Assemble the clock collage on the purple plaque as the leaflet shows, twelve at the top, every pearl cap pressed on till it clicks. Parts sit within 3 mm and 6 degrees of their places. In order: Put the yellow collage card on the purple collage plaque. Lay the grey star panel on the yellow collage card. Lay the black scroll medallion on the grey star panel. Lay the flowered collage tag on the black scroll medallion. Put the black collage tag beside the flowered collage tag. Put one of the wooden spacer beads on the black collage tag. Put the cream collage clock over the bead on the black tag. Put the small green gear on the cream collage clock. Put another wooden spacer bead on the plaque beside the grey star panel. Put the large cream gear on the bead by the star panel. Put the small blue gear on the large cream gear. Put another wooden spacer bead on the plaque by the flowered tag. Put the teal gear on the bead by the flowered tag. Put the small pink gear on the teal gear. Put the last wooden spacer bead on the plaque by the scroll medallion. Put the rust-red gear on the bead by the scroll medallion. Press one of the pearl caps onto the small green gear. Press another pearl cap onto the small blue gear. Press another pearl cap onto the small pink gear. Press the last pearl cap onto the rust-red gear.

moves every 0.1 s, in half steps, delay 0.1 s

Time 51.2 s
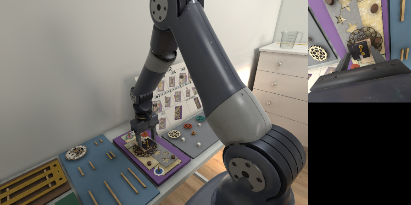C528 R479629398501600500423500436065e509501358

R544446511
R576468525
R597488532
R603496533
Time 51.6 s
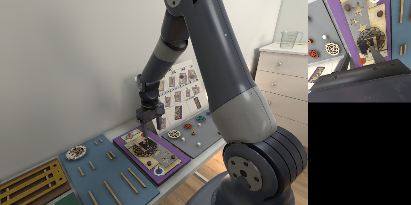C528 R491620402500600500423500436065e520496356

R607498534
R606500535
R608500536
R606502535
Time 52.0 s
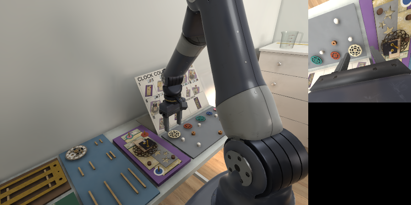C528 R517619410500600500423499436065e531495360

R595510531
R570526522
R543536513
R519538506
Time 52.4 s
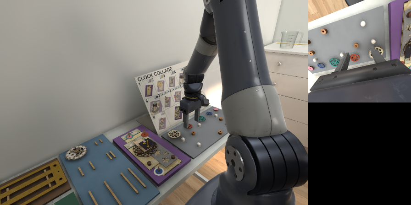C528 R533624415500600499423499436065e538498366

R505528503
hold
R501502498
hold
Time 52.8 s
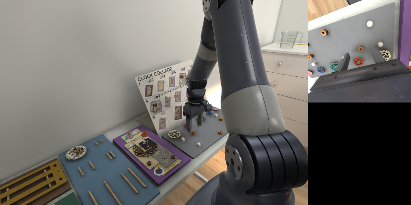C528 R533628415500600500423500436065e538500368

hold
hold
hold
R498500499
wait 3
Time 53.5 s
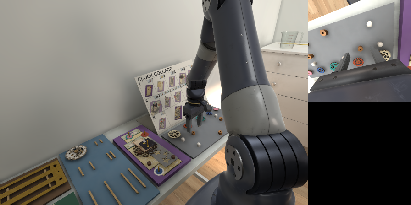C528 R533628415500600500423500436065e538500369

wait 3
R498508499499500502466
R497518498
R497526498
R499528497
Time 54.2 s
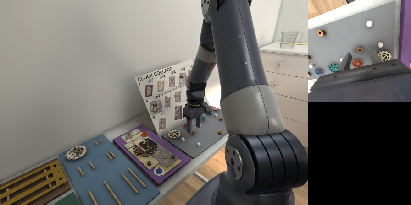C528 R532632415499600499423499436044e538502371

R501522498
R501512498
R500506500
hold
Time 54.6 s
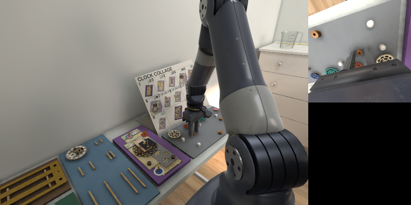C528 R532635415499600499423499436031e537504373

hold
hold
R501498498500500500470
hold
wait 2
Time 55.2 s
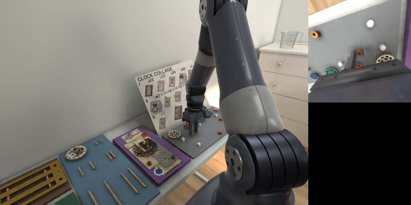C528 R533635415499600499423499436017e537504373

hold
hold
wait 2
R500484500
R497466498
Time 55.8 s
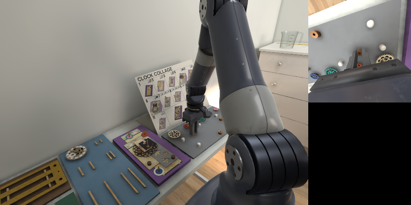C528 R533635415499600499423499436017e537504373

R480450491
R460446482
R432462470
R409480462
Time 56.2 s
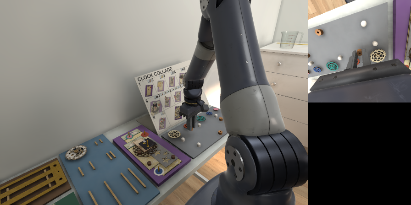C528 R526625413500600500423500436017e533497364

R397488458
R396488457
R398490456
R400490457
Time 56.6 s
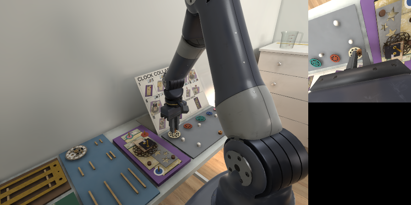C528 R501622402500600499423500436016e522496358

R399490459
R407492461
R432494470
R459496483
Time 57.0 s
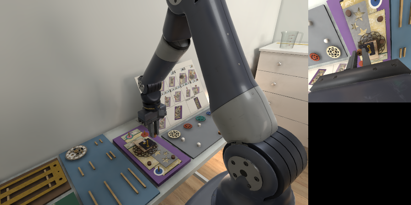C528 R482620394500600500423500436017e514496353

R482496492
R495498497
hold
hold
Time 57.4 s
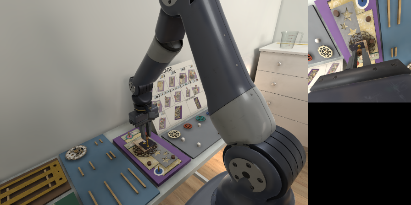C528 R480620394500600499423499436017e513496352

hold
hold
hold
R503500499
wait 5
R503502499
R503506499
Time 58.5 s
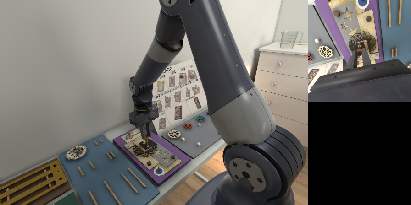C528 R480620394500600499423499436017e513496353

R503510499
R503510499
R503508499
R503510499
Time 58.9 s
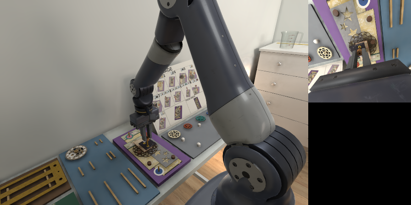C528 R480622394500600499423499436017e512497354

R501514498
R500518500
R500524500
R503526499
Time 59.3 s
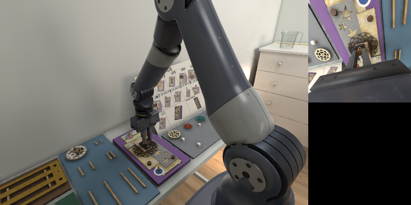C528 R480627393500600499423499436017e510499356

R503520499
R503514499
R501508498
R500504500
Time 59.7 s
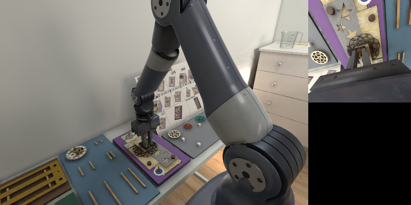C528 R480630393500600499423499436017e508501358

hold
hold
hold
R503500499500500500511
hold
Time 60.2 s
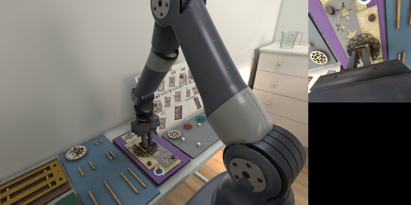C528 R480630393500600499423499436017e508501358

hold
hold
hold
hold
R500490500
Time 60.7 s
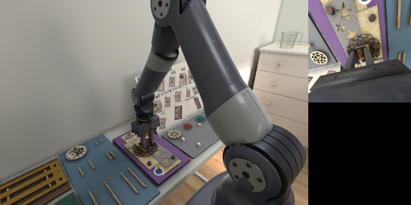C528 R480631393500600499423499436028e508501358

R500478500
R498458499
R497434498
R479436500
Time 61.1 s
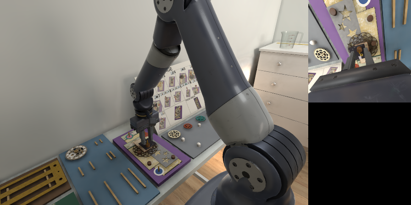C528 R480622393500600499423499436028e512497353

R453456498
R425482499
R406500499
R400510498
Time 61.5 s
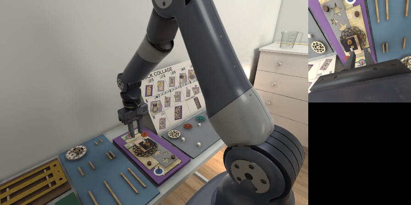C528 R462617393500600499423500436028e506499351

R398512497
R397512499
R398510497
R398510497
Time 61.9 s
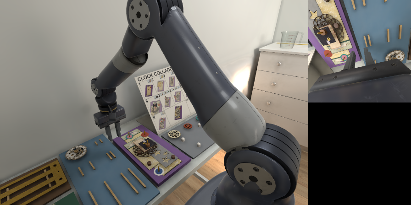C528 R441619393501600499423500436028e493508353

R397510499
R402510499
R400510498
R400512498
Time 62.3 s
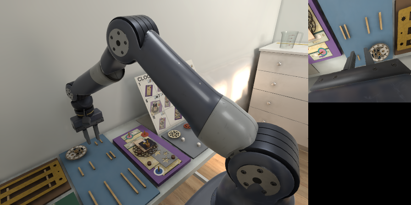C528 R415622393501600499423500436028e480522354

R407516498
R429520499
R462522499
R486518501
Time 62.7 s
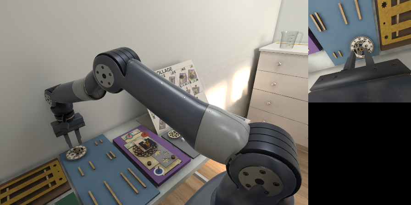C528 R402627393501600499423500436028e470537355

R497506501
hold
hold
hold
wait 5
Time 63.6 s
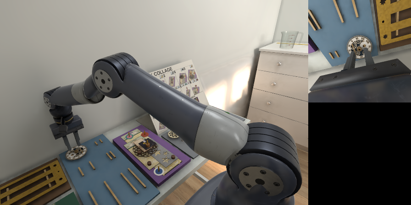C528 R401627393500600499423500436028e470538355

hold
R502506501
R503516502
R503524502
R503524499
R503520499500500500500
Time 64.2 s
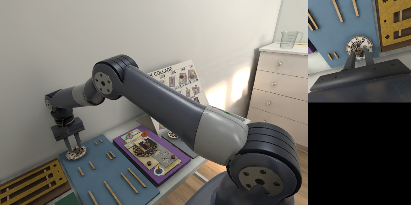C528 R401632393500600499423500436028e469541355

R503512499
R502504501
hold
hold
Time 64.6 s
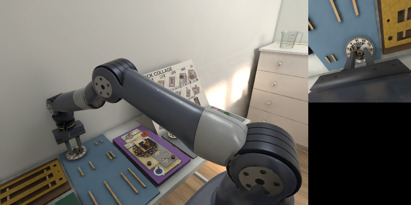C528 R401634393500600499423500436028e469542356

R503498499500500500472
hold
hold
hold
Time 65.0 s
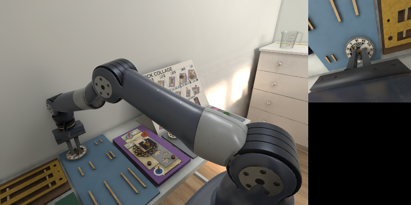C528 R401634393501600499423500436015e469542356

hold
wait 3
R503482499
R504464500
R516448500
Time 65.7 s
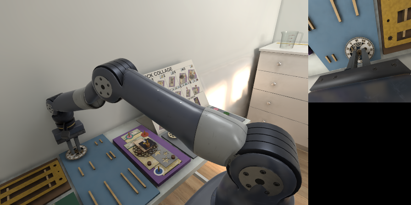C528 R402630393500600499423500436015e469540355

R534442501
R566454501
R594478501
R607490501
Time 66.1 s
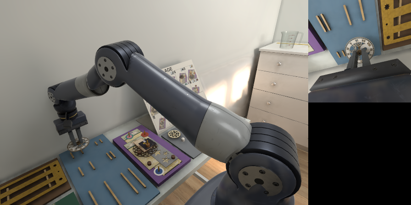C528 R415622393500600499423500436015e478524354

R609494502
R610496501
R611496499
R612496502500498500500
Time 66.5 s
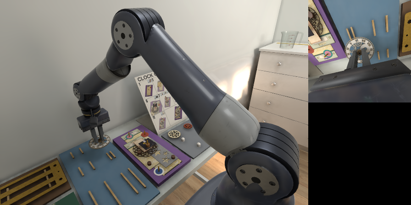C528 R436621394500600499423499436015e491510354

R612494502
R610494501
R607496501
R606496500
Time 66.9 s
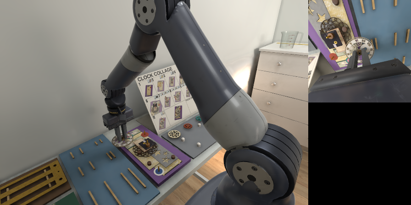C528 R463621394499600499424499435015e504501353

R598496501499498497500
R573498500
R546498501
R523498499
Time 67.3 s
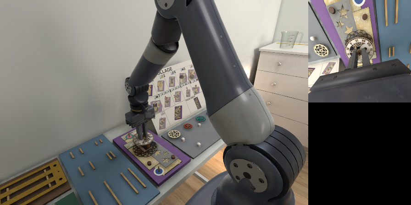C528 R478620394500600499425499434015e512497353

hold
hold
hold
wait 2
R498500499
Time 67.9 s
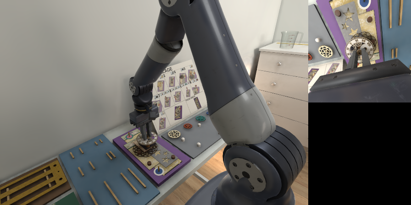C528 R480620394501600499425500434015e512496353

hold
hold
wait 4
R503504499
R503508499
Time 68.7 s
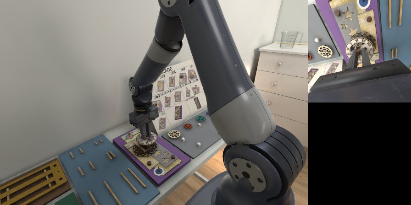C528 R480621394501600499425500434015e512497353

R503510499
R503508499
R503508499502502501500
R501510498
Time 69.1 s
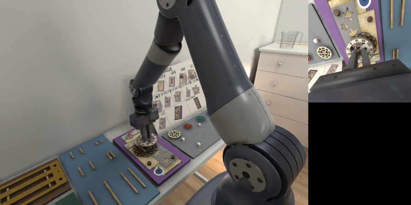C528 R480623394500600499424500435015e511498354

R501514498500500500500
R500518500
R502516501
R503512499
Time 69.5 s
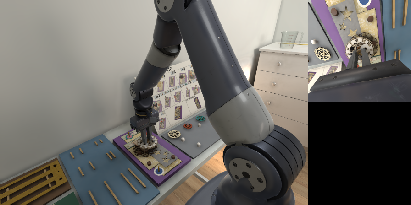C528 R480626394501600499424500435015e510499356

R501508498
R501506498
hold
hold
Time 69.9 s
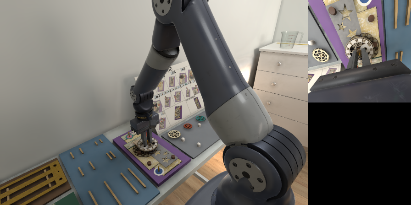C528 R480628393500600499424500435015e509500357

R502500501500500500531
hold
hold
R501498498
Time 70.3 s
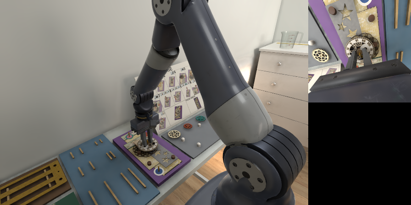C528 R480628394501600499424500435034e509500357

hold
hold
hold
hold
R503496499
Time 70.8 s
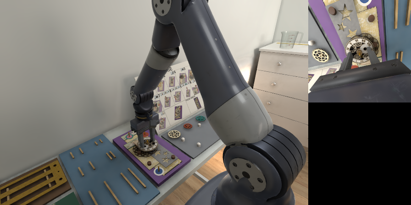C528 R480628393501600499424500435046e509500357

R503484499
R502470501
R510450506
R524442511
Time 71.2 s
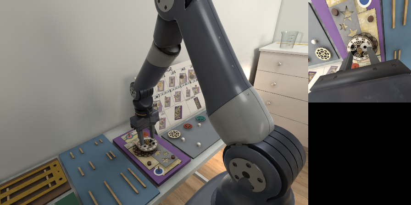C528 R481622394501600499424500435046e512497354

R550460526
R573488542
R587504550
R595508552
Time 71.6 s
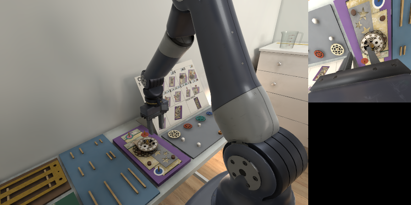C528 R495617402500600499424499435046e521495355

R595510552
R594512553
R594512553
R594512553
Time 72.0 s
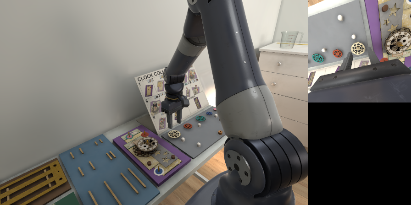C528 R518620415500600499424499435046e530497362

R593512551501502498500
R595510552
R591510550
R590510551
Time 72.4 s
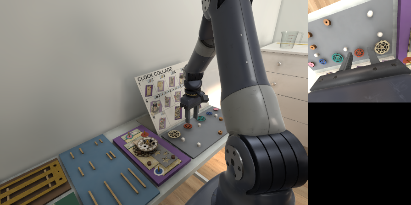C528 R536622425500600499424499435046e540501370

R592510552
R593510551
R593512551
R593512551
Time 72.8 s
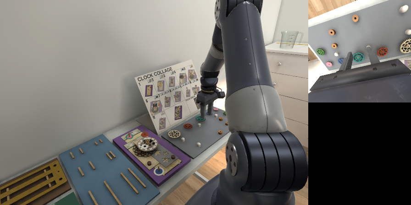C528 R559625438500600499424499435046e550508377

R591510550
R593510551
R590510549
R579510543
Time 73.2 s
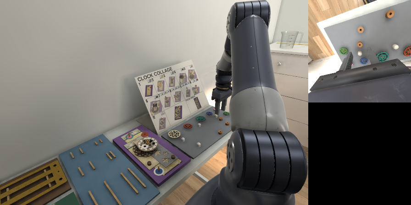C528 R579627450500600499424499435046e561518384

R557506533501502498500
R536504521
R517500507
hold
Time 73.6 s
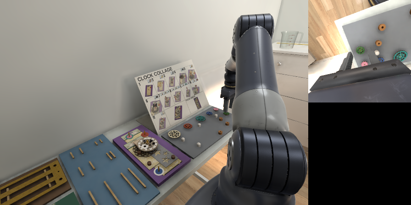C528 R586628454500600499423499436046e566524387

R498498499
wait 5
R498498499
hold
R499498497
R499498497
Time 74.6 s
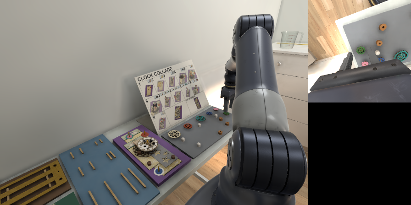C528 R586628454501600499423500436046e566524387

hold
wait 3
R495508501
R491516504
R492524502
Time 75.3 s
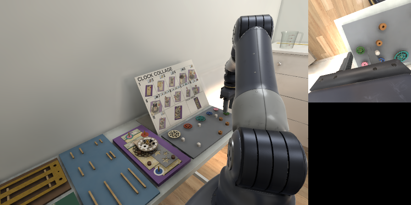C528 R585630454501600499423500436046e565525388

R496526500502500501500
R498522499
R500514500
hold
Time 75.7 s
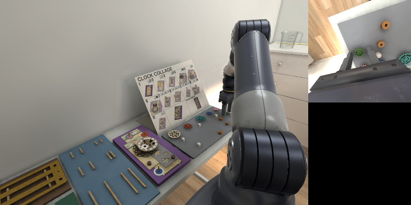C528 R584635455500600500423500436046e566528389

R499500497
hold
hold
R501498498500500500460
R501498498500500500460
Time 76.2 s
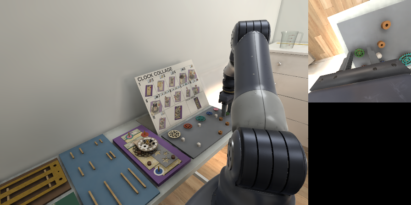C528 R585635454500600500423500436037e566528389

R498498499500500500460
R498500499500500500467
hold
hold
